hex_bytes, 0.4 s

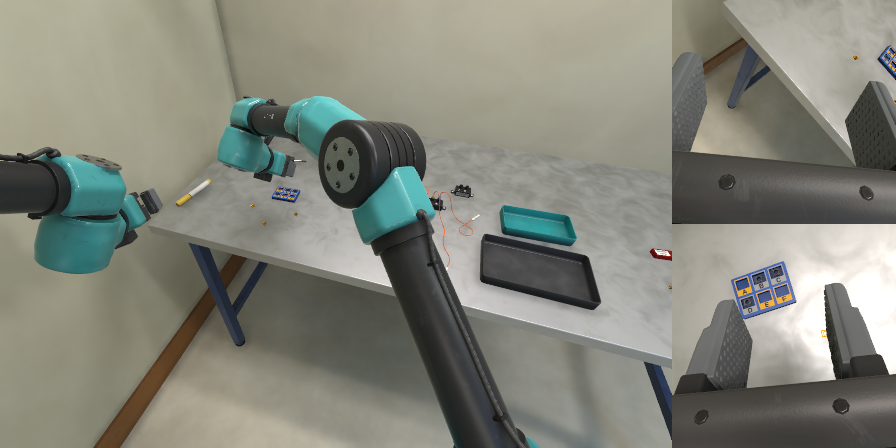R -146 497 740, 31 67 68, 91 0 -42, 50. L -395 409 467, -25 47 85, 91 -18 37, 94. Camera 655, 0 69 72, 100 0 0

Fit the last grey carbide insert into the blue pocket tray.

8058307C480080080077A800800800800800800000
